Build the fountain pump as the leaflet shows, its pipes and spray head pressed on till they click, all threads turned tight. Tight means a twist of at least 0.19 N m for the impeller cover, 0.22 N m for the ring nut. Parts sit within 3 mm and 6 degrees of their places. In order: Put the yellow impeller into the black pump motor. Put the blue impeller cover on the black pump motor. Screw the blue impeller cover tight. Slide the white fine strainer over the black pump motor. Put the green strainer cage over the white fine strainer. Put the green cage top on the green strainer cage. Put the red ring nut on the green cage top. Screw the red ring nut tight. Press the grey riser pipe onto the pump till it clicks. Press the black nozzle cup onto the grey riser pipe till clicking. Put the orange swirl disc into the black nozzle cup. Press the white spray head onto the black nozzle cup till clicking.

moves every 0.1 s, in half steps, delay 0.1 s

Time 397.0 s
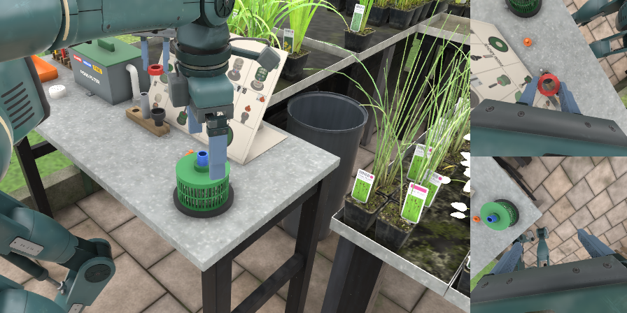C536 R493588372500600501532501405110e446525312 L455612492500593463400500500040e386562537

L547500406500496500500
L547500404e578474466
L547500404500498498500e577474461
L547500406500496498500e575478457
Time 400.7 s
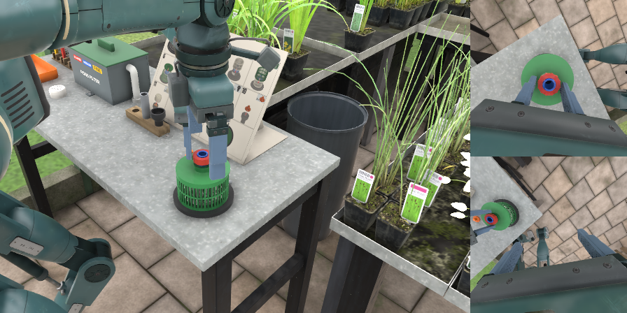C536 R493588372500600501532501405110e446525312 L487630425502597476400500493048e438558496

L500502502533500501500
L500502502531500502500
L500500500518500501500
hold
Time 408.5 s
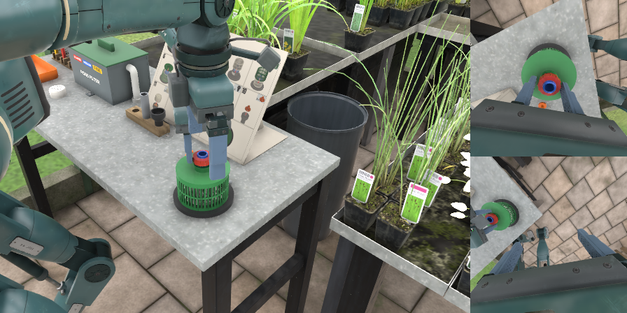C536 R493588372500600501532501405110e446525312 L487631425500600499402500480046e441552481

L500500500
hold
hold
L502500500500500500496
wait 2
L502500500500544500500
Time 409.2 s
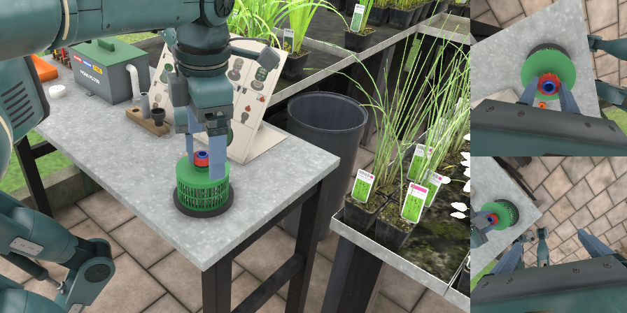C536 R493588372500600501532501405110e446525312 L487631425500600499402500480040e441552481

L502502500500586500500
L502504500500602500500
L502504500500604500500
L502506500500604500500
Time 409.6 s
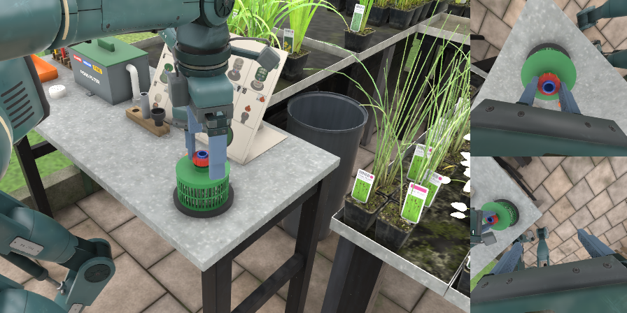C536 R493588372500600501532501405110e446525312 L487631425500600499408500539040e442555482

L500506500500604500500
L500506500500604500500
L500506500500604500500
L500506500500604500500
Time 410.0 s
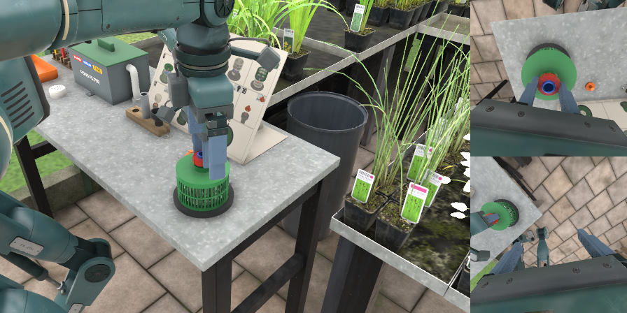C536 R493588372500600501532501405110e446525312 L487631425500600499471501596040e443560485

L500506500500604500500
L500506500500604500500
L500506500500604500500
L500506502500604500500e499508506
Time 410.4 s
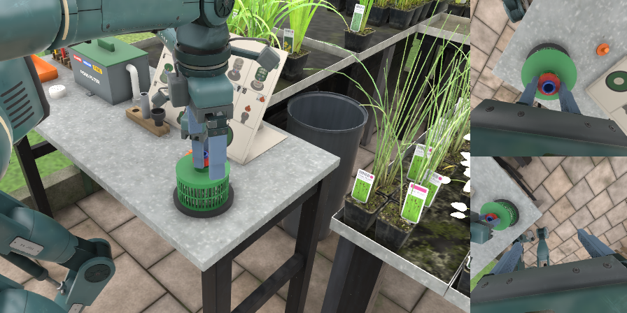C536 R493588372500600501532501405110e446525312 L487631425500600499546500589040e443563486

L500506502498604500500
L500506502500604500500
L500506502500604500500
L500506502500604500500
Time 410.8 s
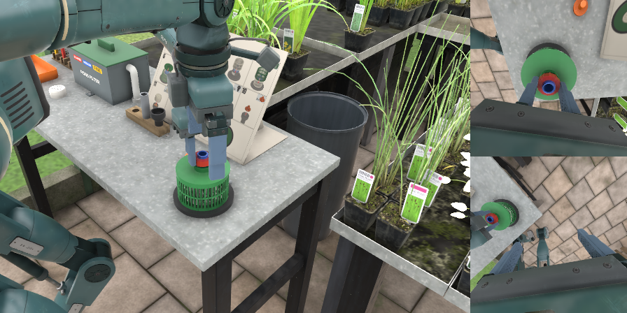C536 R493588372500600501532501405110e446525312 L487632425501600499592500540040e443564486

L500506502500602500500
L500506502500604500500
L500506502500604500500
L500506502500604500500
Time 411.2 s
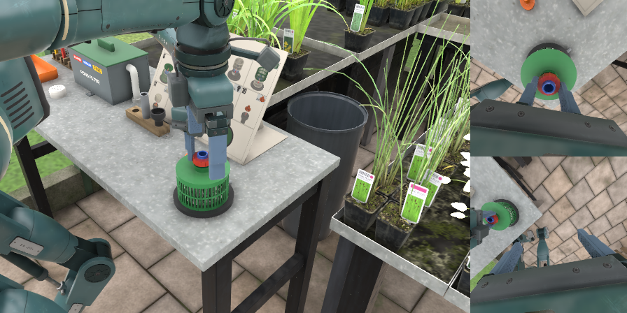C536 R493588372500600501532501405110e446525312 L487632425500600499594499465040e443567487

L500506502500604500500
L502506502500604500500
L502506502500604500500
L502506502500604500500
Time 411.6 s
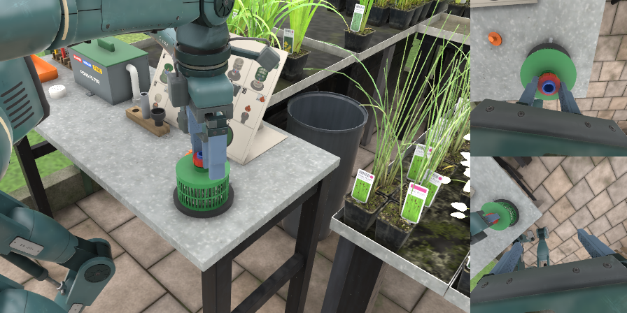C536 R492588372500600501532501405110e446525312 L487632425500600499543499410040e443569487

L502506502500604500500e500502500
L502506502500604500500
L502506502500596500510
L502506502500560500508
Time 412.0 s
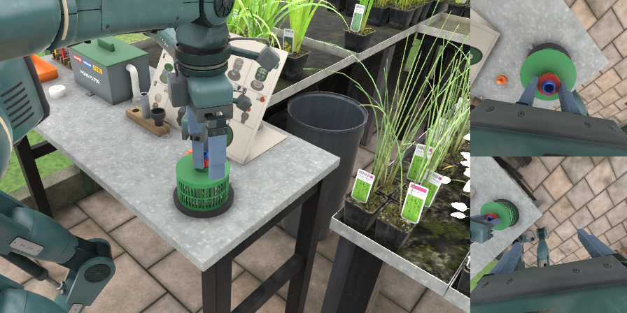C536 R492588372500600501532501405110e446525312 L487632425499600499468499405040e443570487

L502506502500522500500
hold
hold
hold
L500498500500458500500
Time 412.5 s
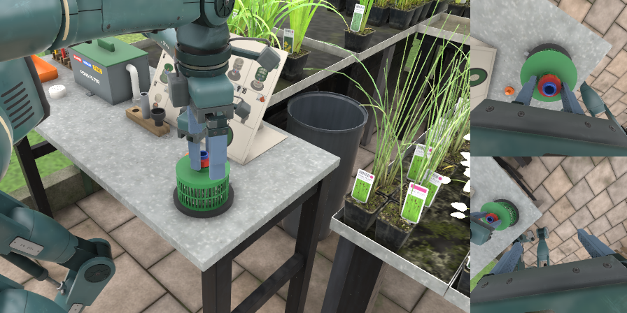C536 R493588372500600501532501405110e446525312 L487633426500600499452499413048e444571488

L500498500500414500500
L500498500500398500500
L498498498500398500500
L498496498500398500500
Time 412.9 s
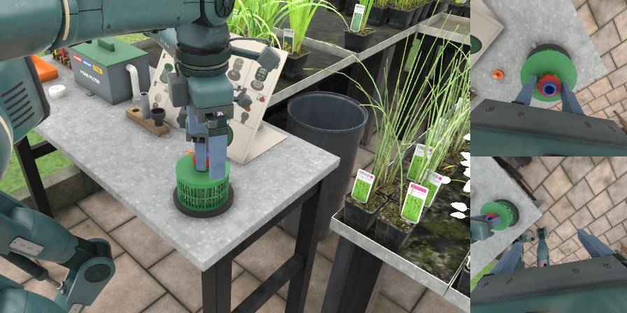C536 R493588372500600501532501405110e446525312 L487632426500600499500499400048e443570488

L500498500500398500500
L500500500500398500500e500488498
L500500500500398500500
L500500500500398500500
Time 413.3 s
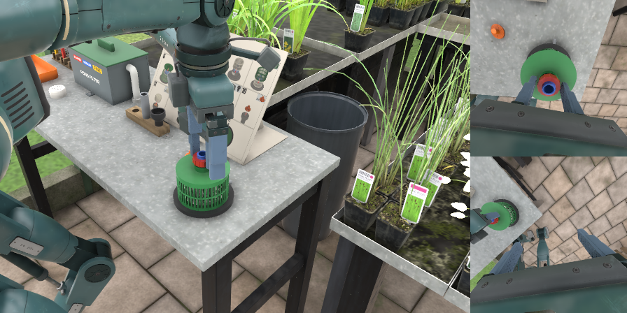C536 R493588372500600501532501405110e446525312 L487632426500600499570499428048e443568487

L500500500500398500500
L500500500500396500500
L500500498500396500500e499484494
L500500500500398500500
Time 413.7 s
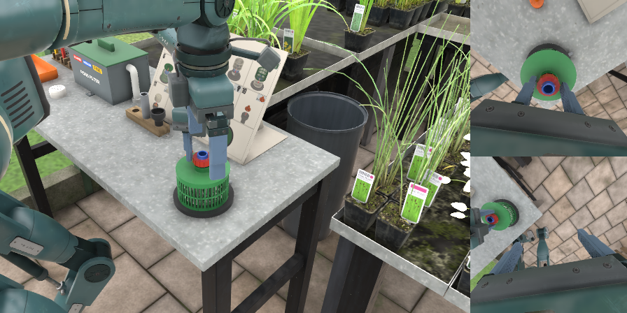C536 R493588372500600501532501405110e446525312 L487632426500600499600500498048e443567487

L500498500500398500500
L500500500500398500500
L500500500500398500500
L500500500500398500500
